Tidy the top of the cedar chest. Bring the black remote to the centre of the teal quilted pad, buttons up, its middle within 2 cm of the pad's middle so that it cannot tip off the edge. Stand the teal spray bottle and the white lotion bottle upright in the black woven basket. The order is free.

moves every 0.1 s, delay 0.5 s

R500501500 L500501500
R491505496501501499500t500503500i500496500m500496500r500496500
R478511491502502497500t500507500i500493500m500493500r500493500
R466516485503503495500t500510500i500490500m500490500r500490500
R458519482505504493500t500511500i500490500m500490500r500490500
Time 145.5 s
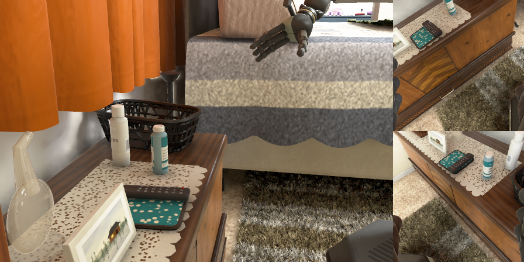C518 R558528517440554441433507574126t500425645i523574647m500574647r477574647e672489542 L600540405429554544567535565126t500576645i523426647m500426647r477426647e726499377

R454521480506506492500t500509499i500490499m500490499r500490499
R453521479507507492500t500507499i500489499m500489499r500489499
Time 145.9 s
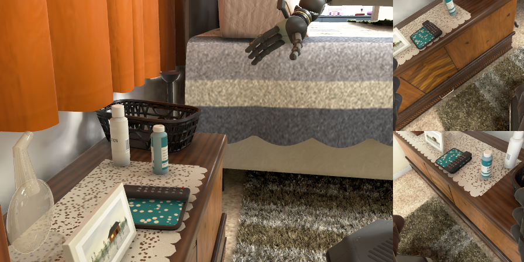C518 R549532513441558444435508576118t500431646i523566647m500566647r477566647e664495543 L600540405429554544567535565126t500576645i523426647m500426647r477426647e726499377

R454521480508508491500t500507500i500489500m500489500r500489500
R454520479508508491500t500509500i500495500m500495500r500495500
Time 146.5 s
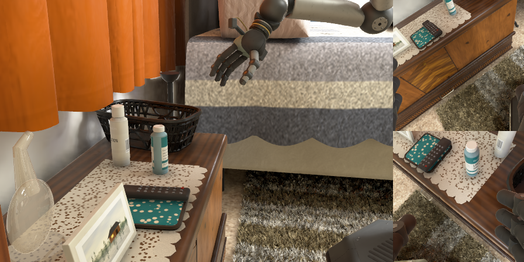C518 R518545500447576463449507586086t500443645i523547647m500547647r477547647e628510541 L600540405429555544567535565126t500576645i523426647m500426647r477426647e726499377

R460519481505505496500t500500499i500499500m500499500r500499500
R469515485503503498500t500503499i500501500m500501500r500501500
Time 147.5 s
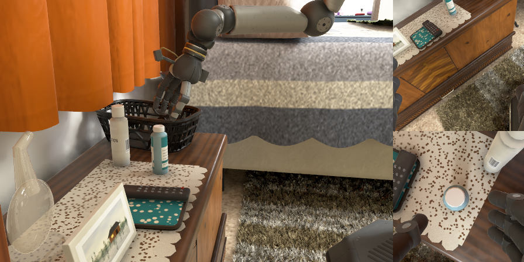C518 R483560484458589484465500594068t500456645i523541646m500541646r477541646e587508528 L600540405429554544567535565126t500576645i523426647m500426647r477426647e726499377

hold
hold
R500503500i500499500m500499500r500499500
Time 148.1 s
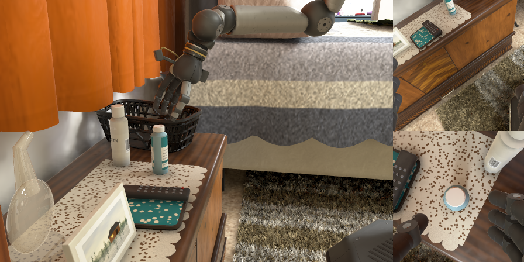C518 R483561484458589484465500594068t500456645i523541646m500541646r477541646e587509528 L600540405429554544567535565126t500576645i523426647m500426647r477426647e726499377

R489535493t500505500i500495500m500495500r500495500
R491529495t500501500i500500501m500500501r500500501
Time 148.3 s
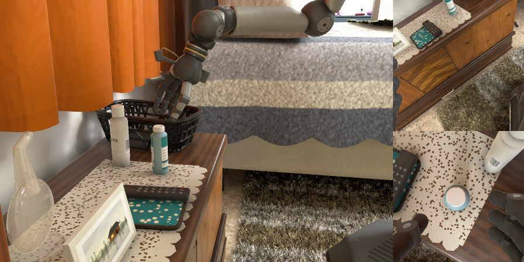C518 R483561484458589484465500594068t500456645i523541646m500541646r477541646e587508528 L600540405429554544567535565126t500576645i523426647m500426647r477426647e726499377

R494519497t500508499i500496500m500496500r500496500
R498509498t500501500i500499500m500499500r500499500
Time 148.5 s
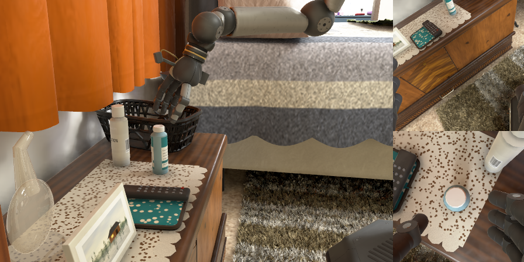C518 R482564483458589484465500594065t500457645i523540646m500540646r477540646e585508528 L600540405429554544567535565126t500576645i523426647m500426647r477426647e726499377

Rt500503500i500498500m500498500r500498500
hold
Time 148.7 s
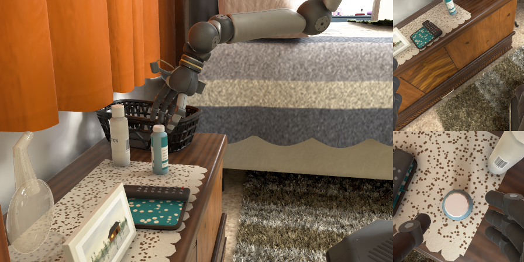C518 R479572482458589484465500594059t500460645i523537646m500537646r477537646e582507527 L600540405429555544567535565126t500576645i523426647m500426647r477426647e726499377

hold
Rt500501500i500498500m500498500r500498500
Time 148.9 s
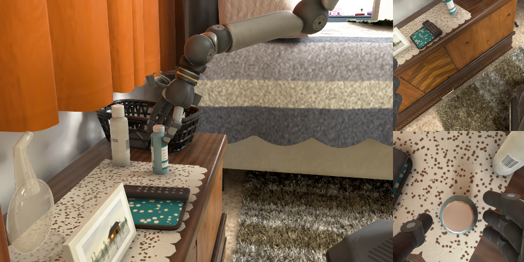C518 R477577481458589484465500594057t500461645i523536647m500536647r477536647e580506525 L599540405429555544567535565126t500576645i523426647m500426647r477426647e726499377

Rt500505500i500495500m500495500r500495500
Rt500508500i500492500m500492500r500492500
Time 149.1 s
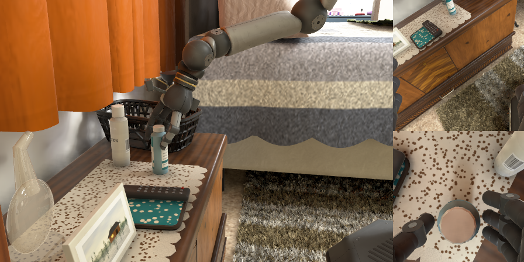C518 R476579481458589484465500594052t500464645i523534647m500534647r477534647e580506525 L600540405429554544567535565126t500576645i523426647m500426647r477426647e726499377

Rt500511500i500489500m500489500r500489500
Rt500512500i500488500m500488500r500488500
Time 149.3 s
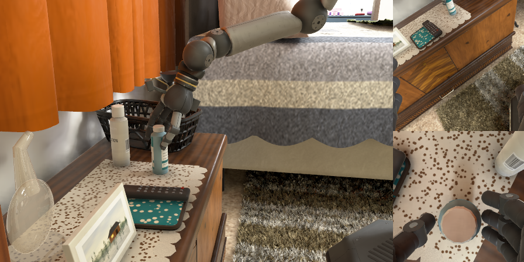C518 R477579481458589484465500594051t500465645i523534647m500534647r477534647e580506525 L600540405429554544567535565126t500576645i523426647m500426647r477426647e726499377

Rt500502500i500499500m500499500r500499500
Rt500504498i500500499m500498498r500500499
Rt500510496i500498498m500494497r500498498
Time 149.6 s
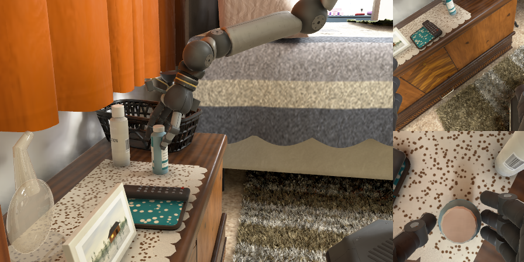C518 R477579481458589484465500594045t500468645i523530647m500530647r477530647e580506525 L600540405429554544567535565126t500576645i523426647m500426647r477426647e726499377

R500499500t500513495i500495498m500492497r500495498
R500487500e500499505
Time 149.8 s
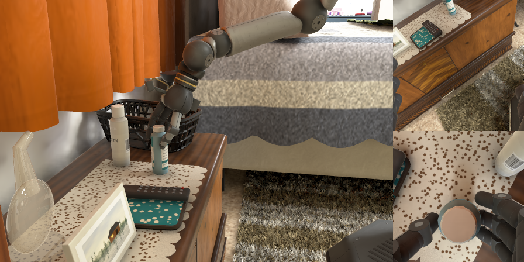C518 R477579481458589484465500594034t500474645i523523647m500525647r477523647e580506525 L600540405429554544567535565126t500576645i523426647m500426647r477426647e726499377

R500474500t500512496i500495499m500487497r500495499
R500461502t500511497i500496499m500484496r500495499
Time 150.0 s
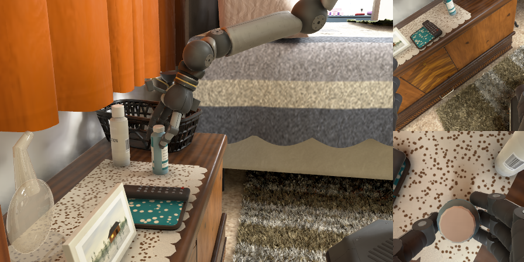C518 R477579481458589484465500594034t500474645i523523647m500526647r477523647e580506525 L600540405429554544567535565126t500576645i523426647m500426647r477426647e726499377

R500453504499501500500i500495499
R497451512500503500500t500511497
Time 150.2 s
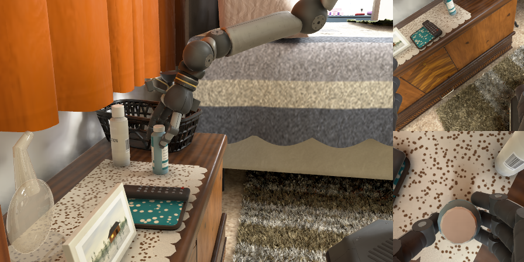C518 R477579481458589484465500594032t500477644i523521645m500526646r477521645e580506525 L600540405429555544567535565126t500576645i523426647m500426647r477426647e726499377

R495455521500507500500m500484496e495500490
R492467531500512500500t500513496
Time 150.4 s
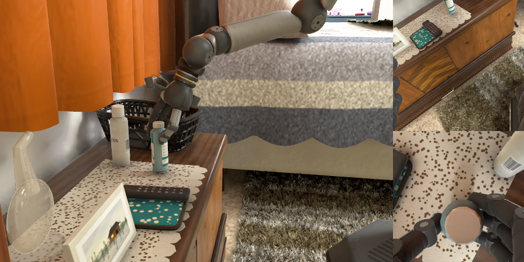C518 R476573481457589484465500594031t500478643i523519645m500527647r477519645e581506526 L599540405429555544567535565126t500576645i523426647m500426647r477426647e726499377

R491479538500516500500
R491490539500517500500
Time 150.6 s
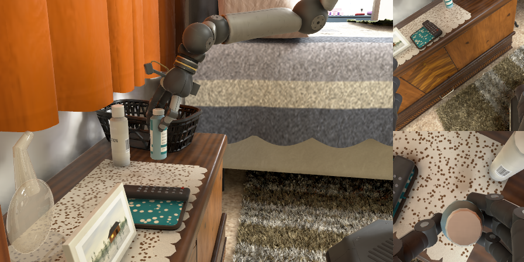C518 R476563481457589484465500594031t500478643i523517645m500527647r477517645e582507526 L600540405429554544567535565126t500576645i523426647m500426647r477426647e726499377

R491496539500518500500
R492499538500518500500
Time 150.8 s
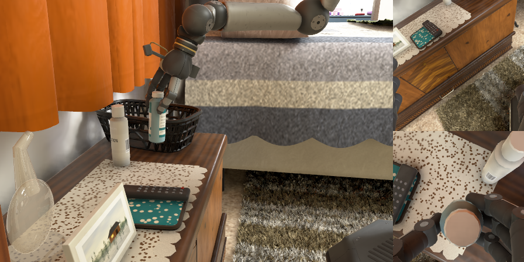C518 R475552486456589486470500595031t500478644i523517645m500526647r477517645e581507524 L600540405429554544567535565126t500576645i523426647m500426647r477426647e726499377

R492500537500518500500e495494511
R492501538501518500500
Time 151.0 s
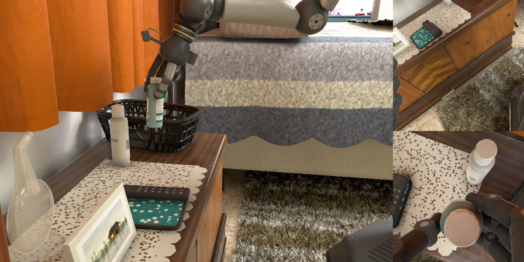C518 R473547494455589491482500598031t500478644i523517645m500526647r477517645e581507524 L600540405429554544567535565126t500576645i523426647m500426647r477426647e726499377

R491501539501518500500
R490501541500517500500
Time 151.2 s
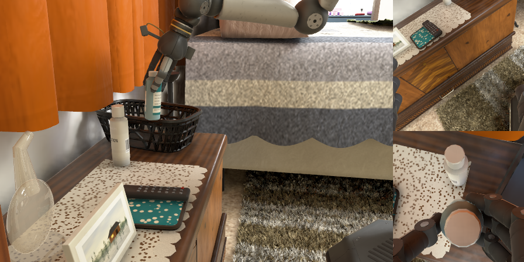C518 R471546503455589497495501600031t500478644i523517645m500527647r477517645e581507526 L600540405429554544567535565126t500576645i523426647m500426647r477426647e726499377

R489502545500516501500
R490510546501512501500e493493509
